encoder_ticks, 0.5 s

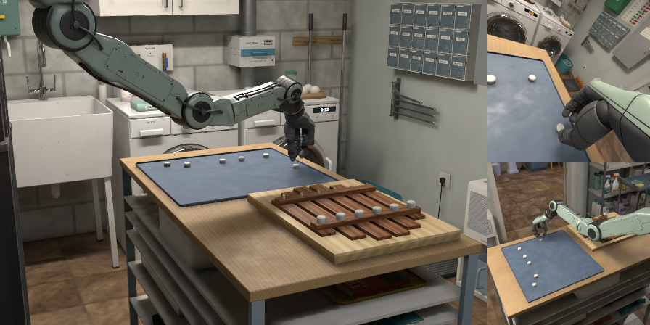R joints -19 50 50 16 -67 -27, 792 326 54, 0 0 -100, 71 70 0, 25, tips 20 34 149, 30 78 150, 8 78 150, -13 48 80. Torso joints 661. Base. Camera 27 -1492 568, 30 92 -27, 95 -31 0
1826,2615,2618,2231,1290,1742,25,20,34,149,30,78,150,8,78,150,-13,48,80,661,0,0,2048

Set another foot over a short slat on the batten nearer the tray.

1827,2610,2611,2234,1305,1738,25,20,34,149,30,79,150,8,78,149,-13,48,79,661,0,0,2048
